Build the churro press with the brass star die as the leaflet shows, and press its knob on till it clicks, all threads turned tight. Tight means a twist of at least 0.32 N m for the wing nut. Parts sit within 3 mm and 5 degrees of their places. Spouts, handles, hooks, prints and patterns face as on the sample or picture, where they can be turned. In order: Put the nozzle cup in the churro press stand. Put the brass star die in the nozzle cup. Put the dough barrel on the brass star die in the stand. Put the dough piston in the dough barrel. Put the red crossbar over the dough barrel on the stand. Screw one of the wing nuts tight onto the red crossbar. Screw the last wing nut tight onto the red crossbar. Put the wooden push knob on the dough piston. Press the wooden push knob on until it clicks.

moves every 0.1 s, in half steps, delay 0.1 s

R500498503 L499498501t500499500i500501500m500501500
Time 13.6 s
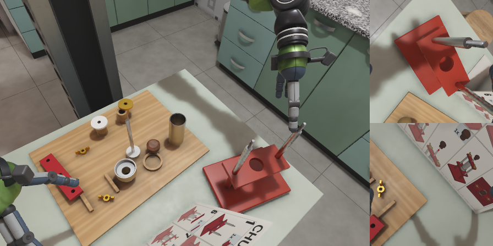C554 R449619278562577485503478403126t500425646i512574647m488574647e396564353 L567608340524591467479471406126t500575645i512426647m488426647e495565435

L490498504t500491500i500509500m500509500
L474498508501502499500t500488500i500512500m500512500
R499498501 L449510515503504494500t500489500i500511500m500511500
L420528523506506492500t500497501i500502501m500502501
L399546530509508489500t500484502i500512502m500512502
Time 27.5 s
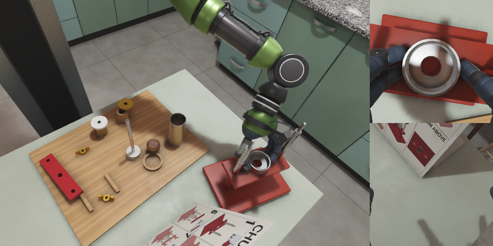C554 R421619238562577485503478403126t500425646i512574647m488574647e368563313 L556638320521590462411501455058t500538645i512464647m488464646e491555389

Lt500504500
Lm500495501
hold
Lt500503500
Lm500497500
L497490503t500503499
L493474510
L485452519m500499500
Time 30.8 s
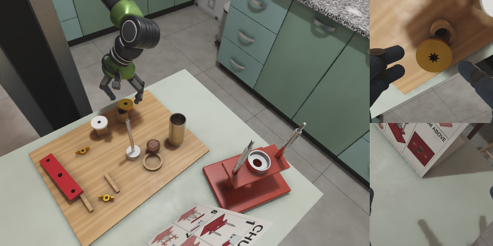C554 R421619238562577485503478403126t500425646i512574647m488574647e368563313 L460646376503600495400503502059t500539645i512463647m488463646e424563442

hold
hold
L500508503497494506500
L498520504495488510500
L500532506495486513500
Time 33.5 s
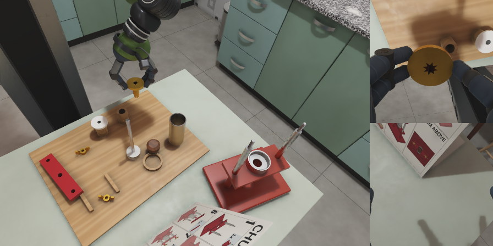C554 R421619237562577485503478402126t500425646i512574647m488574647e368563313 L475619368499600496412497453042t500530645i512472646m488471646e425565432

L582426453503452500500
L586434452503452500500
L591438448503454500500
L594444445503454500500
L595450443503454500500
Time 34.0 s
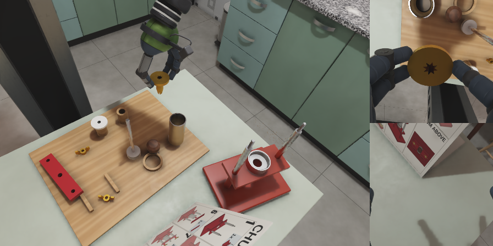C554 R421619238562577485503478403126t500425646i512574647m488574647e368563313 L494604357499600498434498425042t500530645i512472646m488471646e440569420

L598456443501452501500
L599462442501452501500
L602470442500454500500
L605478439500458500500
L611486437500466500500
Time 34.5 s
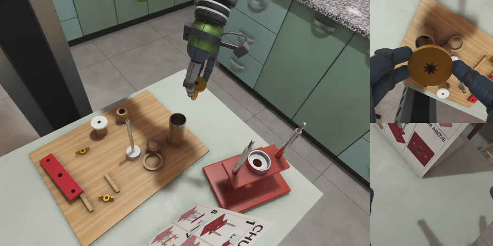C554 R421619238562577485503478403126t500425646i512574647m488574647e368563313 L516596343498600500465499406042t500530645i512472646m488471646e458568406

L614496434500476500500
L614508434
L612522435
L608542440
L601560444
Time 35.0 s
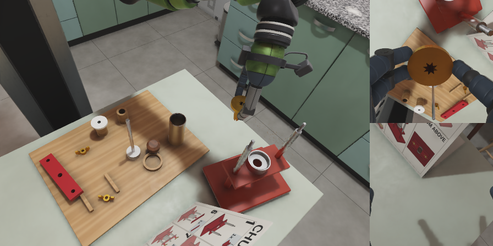C554 R421619238562577485503478403126t500425646i512574647m488574647e368563313 L541598328497600500478500402042t500530645i512472646m488471646e479561393

L582580453
L563592462
L537588478
L519570491
L504542499
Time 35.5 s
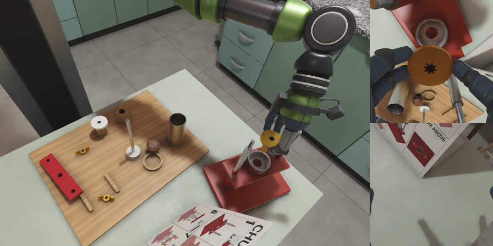C554 R421619238562577485503478403126t500425646i512574647m488574647e368564313 L556615319497600500478500402042t500530645i512472646m488471646e490553385

hold
hold
hold
hold
L497512503
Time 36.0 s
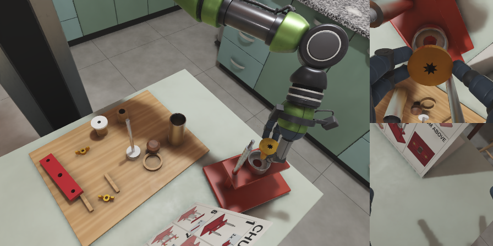C554 R421619238562577485503478403126t500425646i512574647m488574647e368564313 L557619319498600500478499402042t500530645i512472646m488471646e491553385

L497526503501500499500
L496534504
L497532503
L497526503
L499524501500500500500
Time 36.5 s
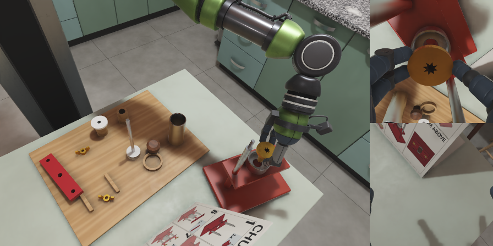C554 R421619238562577485503478403126t500425646i512574647m488574647e368564313 L556625319498600500478500402042t500530645i512472646m488471646e491553385

L499528501
L499534501
L499532501
L499526501
L497516503
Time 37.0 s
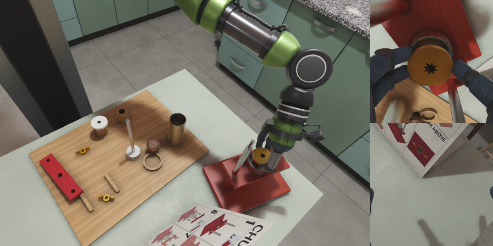C554 R421619238562577485503478403126t500425646i512574647m488574647e368564313 L557632319498600501478500402042t500530645i512472646m488471646e493551383

hold
hold
hold
hold
Lt500495499i500503500m500503500
Lt500499500i500500501m500500501
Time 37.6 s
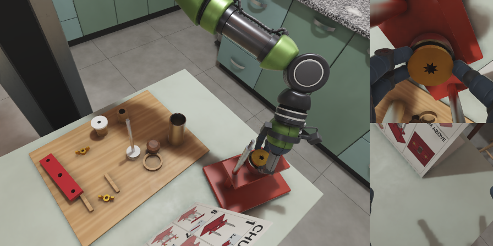C554 R421619238562577485503478403126t500425646i512574647m488574647e368563313 L557633319499600501478500402042t500530645i512472646m488471646e493551383

Lt500501500i500498500m500498500
Lt500503500i500497500m500497500
L497502503t500504500i500496500m500496500
Lt500504500i500496500m500495500
Li500495500m500495500
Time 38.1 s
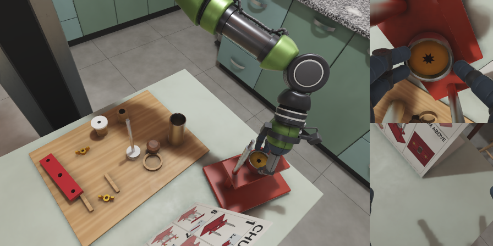C554 R421619238562577485503478403126t500425646i512574647m488574647e368563313 L557633319499600501478500402049t500535645i512469646m488468646e493551383

hold
Li500495501m500499500
hold
Li500499500
hold
L499488501
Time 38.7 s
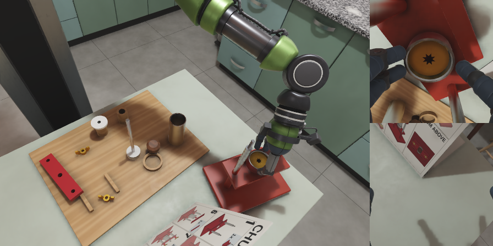C554 R421619238562577485503478403126t500425646i512574647m488574647e368564313 L556634319498600501478500402054t500536645i512465646m488465646e493551383

L499472501
L494448500
L487422495499502496500t500501500
L473402489497502491500t500505500i500495500m500495500
L455394485496504484500
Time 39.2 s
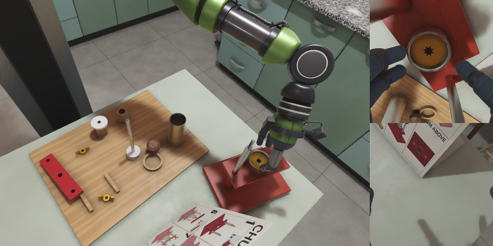C554 R421619238562577485503478403126t500425646i512574647m488574647e368564313 L556624318500600500478500403055t500536645i512465646m488465646e488555385

L434398482495504480500
L413408486495506477500
L395428494494506476500
L384448508494506476500
L379474523494506476500
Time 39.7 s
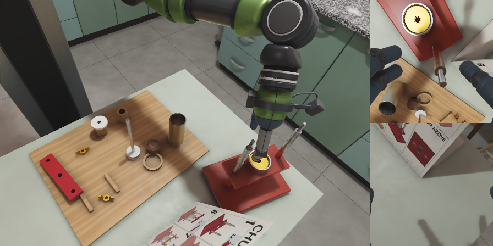C554 R421619238562577485503478402126t500425646i512574647m488574647e368564313 L539604315516599496474500403064t500541645i512460646m488460646e469564394

L380498539494506476500
L387522555494506476500
L398540566492506477500
L411554575492506477500
L425566581491506476500
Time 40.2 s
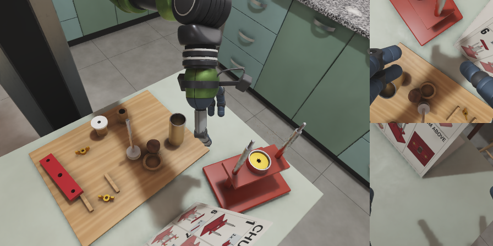C554 R421619238562577485503478402126t500425646i512574647m488574647e368563313 L515606325533594490470500405064t500541645i512460646m488460646e445570416

L439574587491506476500
L451580590491506476500
L462584591492506477500
L475586587494504479500
L486576573495504483500
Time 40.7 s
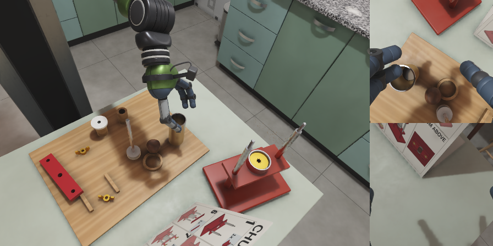C554 R421619238562577485503478403126t500425646i512574647m488574647e368563313 L503623344549585482465500406064t500541645i512460646m488460646e427564438

L496562554496502490500
L500542533
hold
hold
hold
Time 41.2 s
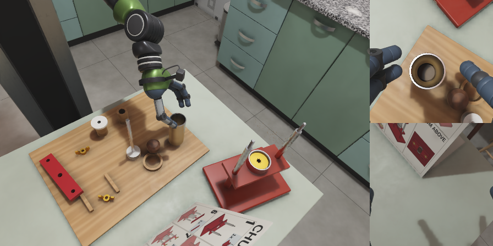C554 R421619238562577485503478402126t500425646i512574647m488574647e368563313 L503634352554582479464500407064t500541645i512460646m488460646e422563440

hold
L497514506
L496528507
L496544507
L498550504t500496500i500504500m500504500
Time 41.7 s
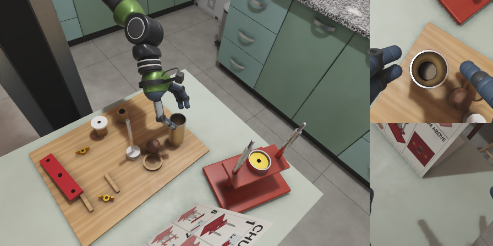C554 R421619238562577485503478403126t500425646i512574647m488574647e368563313 L502638353554582480464500407064t500541645i512460646m488460646e423563440

L500546503t500495500i500505500m500505500
L500536503t500495500
Lt500495500i500505500m500505500
L500508503t500495500i500505500m500505500
Lt500495500
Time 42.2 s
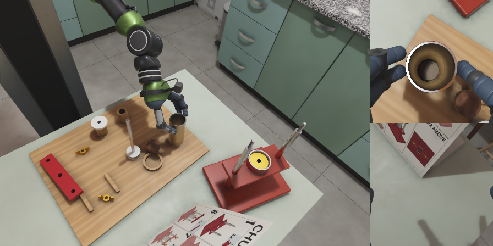C554 R421619238562577485503478403126t500425646i512574647m488574647e368563313 L502645353554582480464500407050t500534645i512467646m488466646e424564438

Lt500495500i500504500m500505500
Lt500501500i500504500m500504500
Lt500501500i500504500m500500501
Li500504500m500499500
Lt500497500i500501500m500502500
Lt500492498i500504499m500506498
L499496501t500487497i500508498m500510498
L499480501t500486497i500510498m500510498
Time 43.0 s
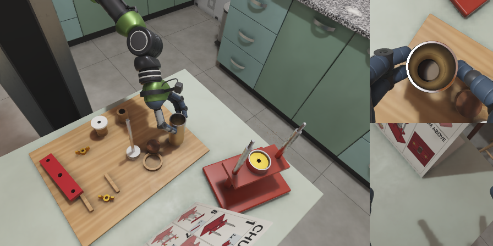C554 R421619238562577485503478402126t500425646i512574647m488574647e368563313 L502645353554582480464500407044t500531645i512471646m488470646e424564438

L499460499t500487497i500510498m500510498
L499440487500504500500i500511498m500511498
L499426470500510500500
L506412451500522500500
L518402434499534499500
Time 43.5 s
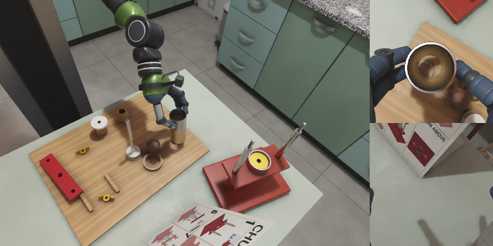C554 R421619238562577485503478403126t500425646i512574647m488574647e368563313 L502633349552582477459500409043t500530645i512471647m488470646e424564439

L536398428499542499500
L554400429500546500500
L577408439500546500500
L593418450500546500500
L611436467499544501500
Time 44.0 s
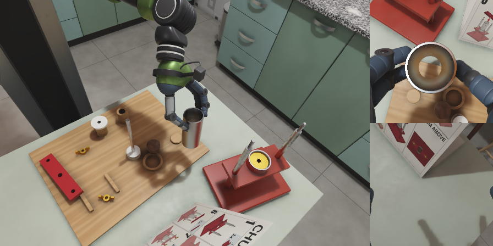C554 R421619237562577485503478402126t500425646i512574647m488574647e368563313 L515613333542582461431500427043t500530645i512472647m488470646e437569423

L622450481499546501500
L632470494500546500500
L634484503500544500500
L624500504500538500500
L609508496500530500500
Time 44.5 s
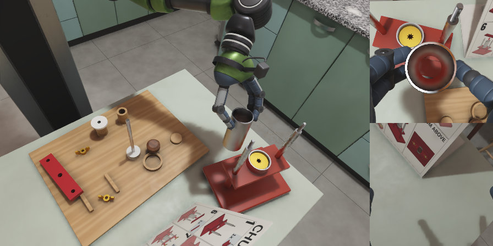C554 R421619238562577485503478403126t500425646i512574647m488574647e368563313 L543608330526582449411500454043t500530645i512472647m488470646e466567405

L580508477500520500500
L552504456
L530498450
L517496457501500499500
L508494473
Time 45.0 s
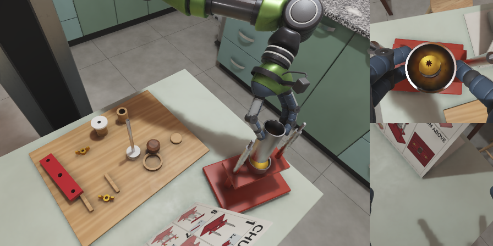C554 R422619238562577485503478403126t500425646i512574647m488574647e368564313 L556610322521582447407499463043t500530645i512472647m488470646e482561397

hold
hold
hold
hold
hold
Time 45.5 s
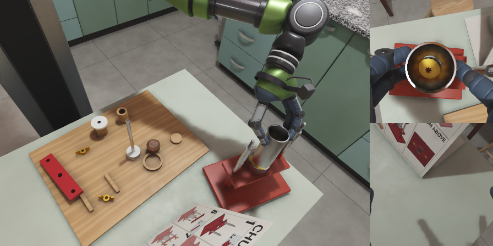C554 R421619238562577485503478403126t500425646i512574647m488574647e368564313 L556609321521582447407500462043t500530645i512472647m488470646e483560396

hold
L497494503
hold
L497494503
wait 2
L496498507
L497502511
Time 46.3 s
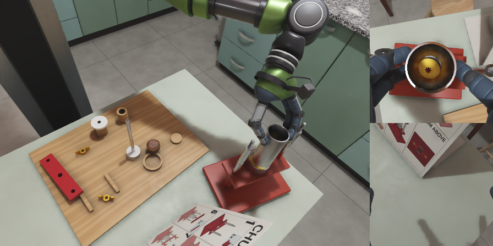C554 R421619238562577485503478403126t500425646i512574647m488574647e368564313 L556609321521582447407500462043t500530645i512472647m488470646e483560396

L497508511
L497512508
L497514503
L497514500503500500500
L497510494507500499500
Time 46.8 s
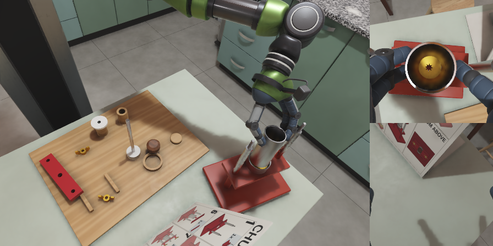C554 R421619238562577485503478403126t500425646i512574647m488574647e368564313 L556613322521582447407500462043t500530645i512472647m488470646e483560397

L496506490511500498500
L497502491511500498500
hold
hold
hold
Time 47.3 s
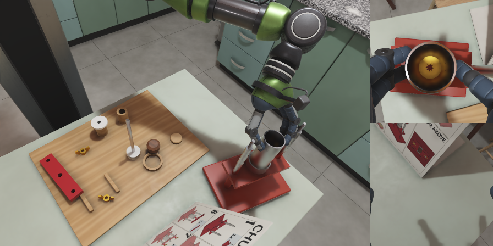C554 R421619238562577485503478403126t500425646i512574647m488574647e368564313 L556614320522585453407503462043t500530645i512472647m488470646e484560395

L497498503t500491498i500509497m500508498
Lt500497499i500503499m500503499
Lt500501500i500499500m500499500
Lt500502500i500498500m500498500
Lt500503500i500497500m500497500
L499498501t500504500i500496500m500496500
Lt500505500i500494500m500495500
Lt500503500
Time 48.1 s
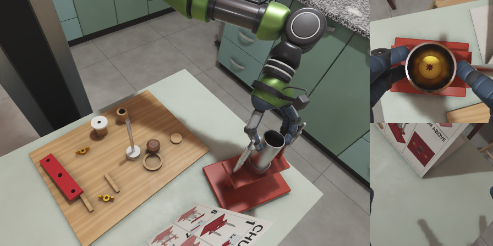C554 R421619238562577485503478403126t500425646i512574647m488574647e368563313 L556614320522585453407503462053t500536645i512467647m488466646e484560395

Lm500498500
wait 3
L497496503
L494482511
L488464519
L482444528
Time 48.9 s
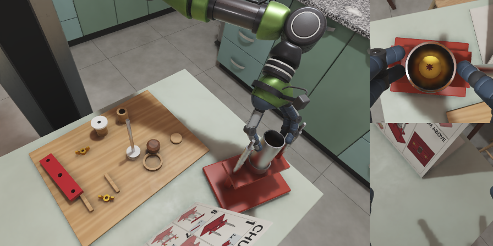C554 R421619238562577485503478403126t500425646i512574647m488574647e368563313 L555613321522585453407503463056t500537645i512464647m488464646e483560396

L472432529t500496500i500504500m500504500
L449428518t500488500i500512500m500512500
L421430506i500512500
L393442497t500488500i500512500m500512500
L376456496499500501500t500499500i500502500m500501500
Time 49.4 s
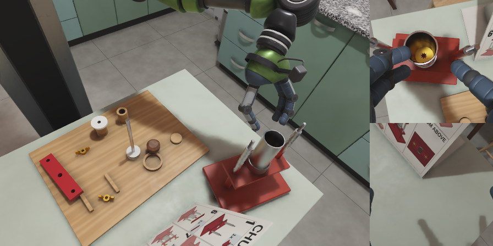C554 R421619238562577485503478403126t500425646i512574647m488574647e368563313 L545599325523585453407504462036t500527645i512474647m488474646e472565400

L365474503493500498500t500494499i500505499m500504499
L363488509485498495500t500499500i500501500m500501500
L362504517476498492500t500495499i500504499m500504499
L362514526469496491500t500499501i500502501m500502501
L365524531464496488500t500498500i500502500m500501500
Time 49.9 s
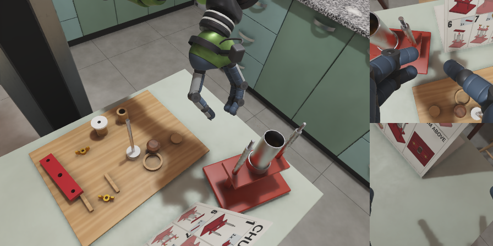C554 R421619238562577485503478402126t500425646i512574647m488574647e368563313 L516595326526580445408503461026t500521645i512479646m488478646e446570415

L367530537462496486500t500494498i500505499m500505499
L371538541464496485500t500499500i500502500m500501500
L376546546464494485500t500496499i500504499m500504499
L381556552464494485500t500503502i500499501m500499501
L388564556464494485500
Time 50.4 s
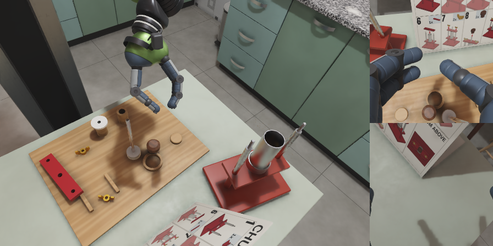C554 R421619238562577485503478402126t500425646i512574647m488574647e368563313 L487602333536559427410502457019t500517644i512483646m488481646e418561442

L395572561464494485500t500503501m500499501
L403578564465494483500
L422586563469494485500i500499500
L445588555475496485500
L475572532482496490500
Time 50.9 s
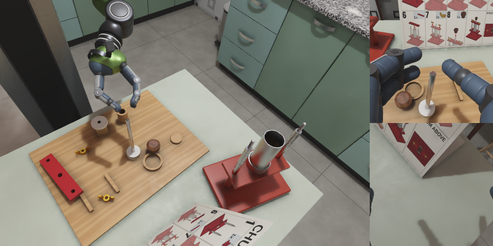C554 R421619238562577485503478403126t500425646i512574647m488574647e368563313 L466618346544534417412500453023t500520645i512481647m488480647e416552459

L497550508
L506524495
hold
L500500497
hold
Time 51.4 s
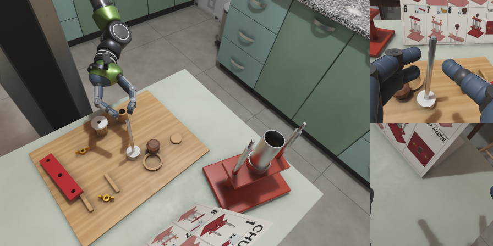C554 R421619237562577485503478402126t500425646i512574647m488574647e368563313 L465627347547528416413500451023t500520645i512481647m488480647e419555457

hold
L507502490
L515506478
L521508464
L522510460t500496500i500505500m500505500
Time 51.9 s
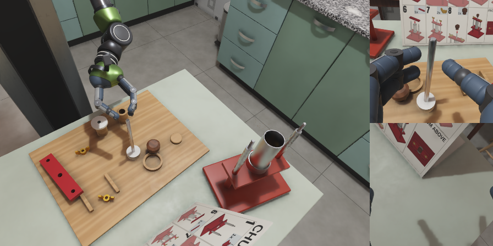C554 R421619238562577485503478403126t500425646i512574647m488574647e368563313 L467628345547528416413500451023t500520645i512481647m488480647e421557455

L521510464t500495500
L515508475t500495500i500506500m500505500
L507504487t500495500i500506500m500506500
Lt500495500i500506500m500505500
Lt500495500i500506500m500506500
